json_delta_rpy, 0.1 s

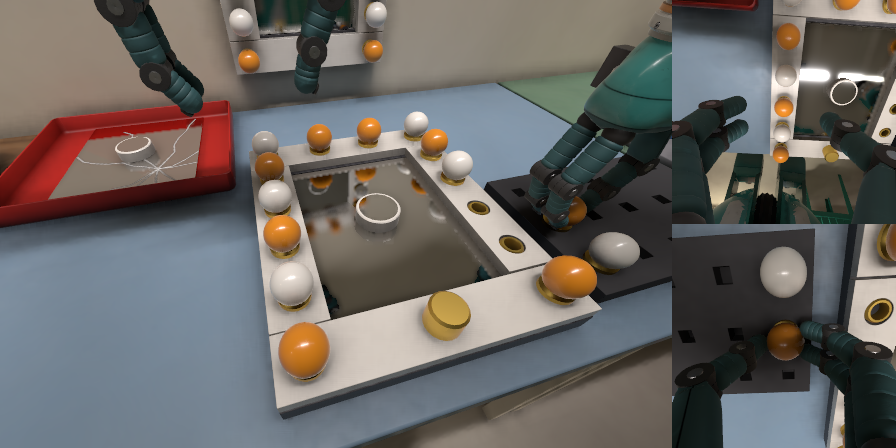R 366 -289 47, -1 -1 -100, -10 99 -1, 27, tips 0 -22 146, 12 22 147, -12 21 147. L 406 14 172, 0 0 -100, 12 -99 0, 64, tips 0 41 145, 12 -40 146, -12 -40 146. Base. Head -9 46. Camera 187 -13 242, 69 -11 -72, -16 -99 0

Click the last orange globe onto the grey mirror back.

{"right": {"grip": 0.10, "thumb": {"thumb_x": 0.0, "thumb_y": 3.7, "thumb_z": -1.1}, "index": {"index_x": 0.0, "index_y": -3.5, "index_z": -1.1}, "middle": {"middle_x": 0.0, "middle_y": -3.5, "middle_z": -1.1}}}
